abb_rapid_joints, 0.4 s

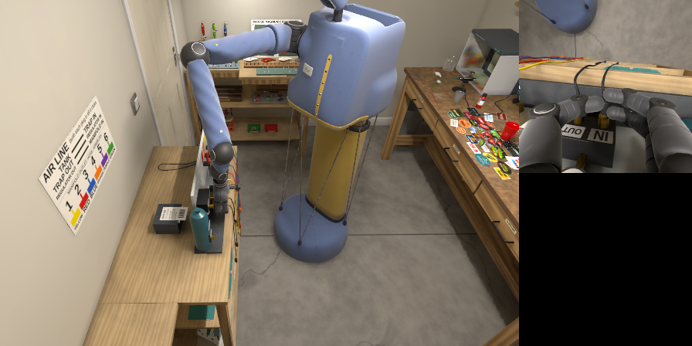R joints 98 4 -125 86 -64 13 120, 757 48 919, -7 -12 -99, 62 77 -14, 1, tips 0 -14 160, 15 6 161, -15 13 162. Torso joints 839. Base. Camera 1272 923 2076, -47 -56 -69, -77 64 0
MoveAbsJ [98.1,4.1,-125.0,85.7,-63.8,13.5,119.8], vmax, fine, tool0;
g_MoveTo 0.6;
Set_thumb [0.0,-13.6,160.0];
Set_index [15.2,5.9,161.1];
Set_middle [-15.2,13.0,161.6];
Set_torso [838.6];
Set_base [0.0,0.0,0.0];

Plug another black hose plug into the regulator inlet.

MoveAbsJ [98.1,4.1,-125.0,85.8,-63.8,13.4,119.8], vmax, fine, tool0;
g_MoveTo 0.0;
Set_thumb [0.0,-6.6,154.0];
Set_index [15.2,3.9,156.1];
Set_middle [-15.2,7.0,155.6];
